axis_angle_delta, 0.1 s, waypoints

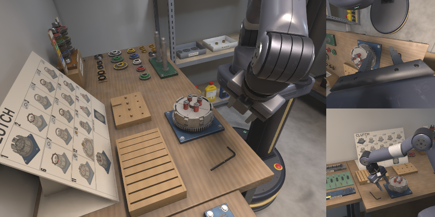R 342 315 1004, -16 -45 -88, -39 85 -36, 50. Base. Camera 635 631 1344, -20 -75 -63, -95 31 -8

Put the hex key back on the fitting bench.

done
